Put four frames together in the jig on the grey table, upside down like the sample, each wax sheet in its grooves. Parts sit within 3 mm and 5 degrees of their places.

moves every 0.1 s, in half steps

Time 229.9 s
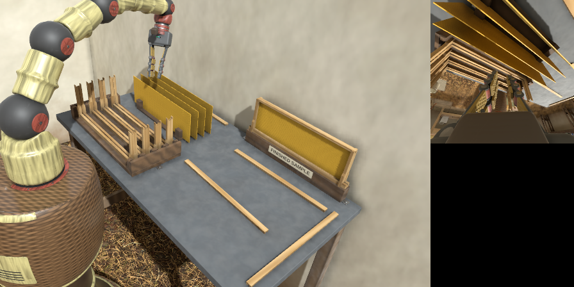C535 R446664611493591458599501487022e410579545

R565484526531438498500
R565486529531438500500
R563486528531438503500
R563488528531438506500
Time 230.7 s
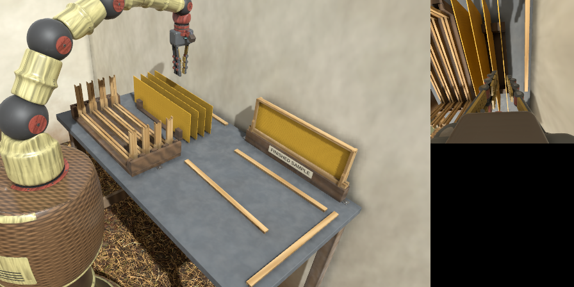C535 R472665622500600498576501565022e418572534

R507540504
R497526500
R494506497
hold
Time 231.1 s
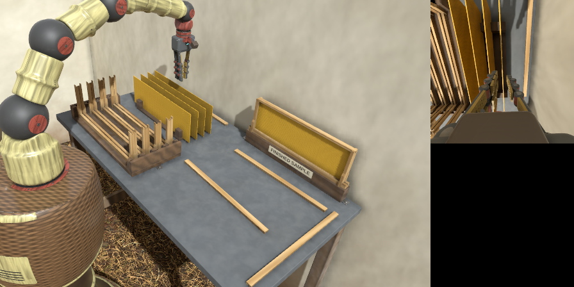C535 R472670623500600499574501567022e419574535

hold
hold
hold
R494496500
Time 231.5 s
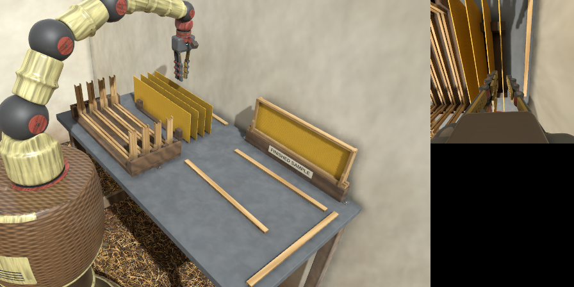C535 R472670623500600499574501567022e419574535

R494496500
R494496500
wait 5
R497496497
hold
hold
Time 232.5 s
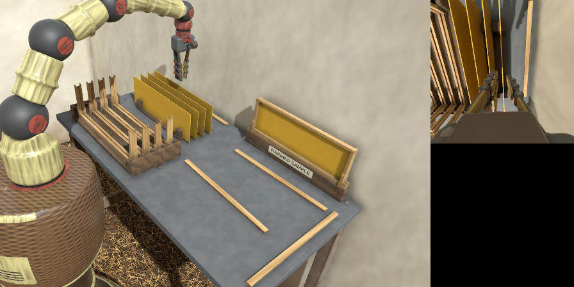C535 R472670623500600499574501567022e419574535

R497520497
R499546499
R499564499
R499560501
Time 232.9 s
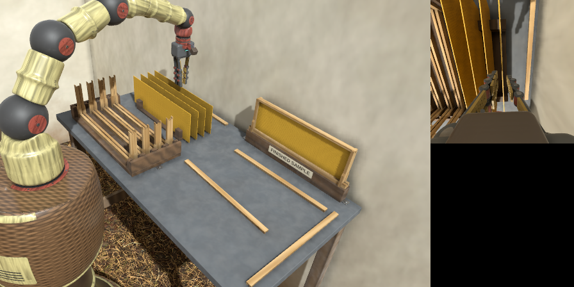C535 R472679623500600499574501567022e420578537

R497548497
R496530496
R497512497
R497502497
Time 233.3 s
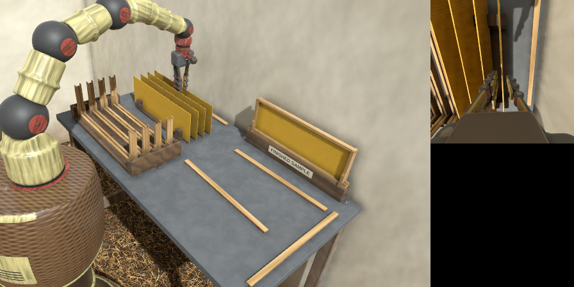C535 R472687623500600499574501567022e421581538

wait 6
R497496497500500500478
hold
hold
hold
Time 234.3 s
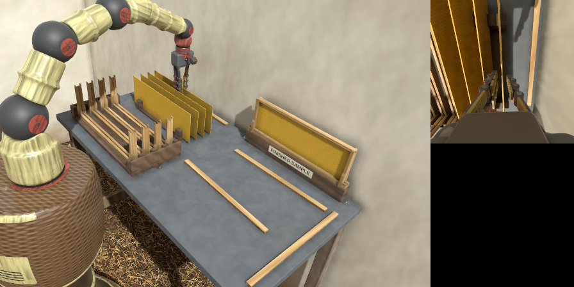C535 R472687623499600499574501567021e421581538

hold
hold
hold
hold
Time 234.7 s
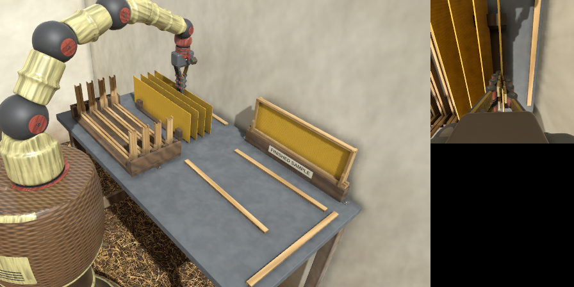C535 R472687623499600499574501567002e421581538

hold
hold
hold
hold
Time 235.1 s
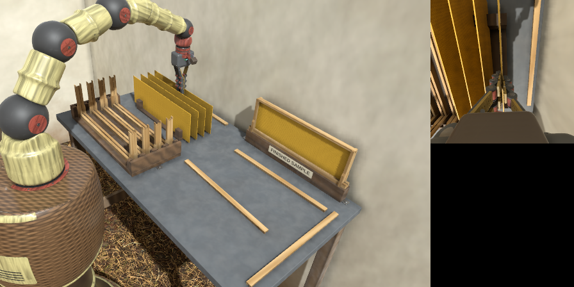C535 R472688623499600499574501567001e421581538

R497470497
R497440497
R496404499
R494386494
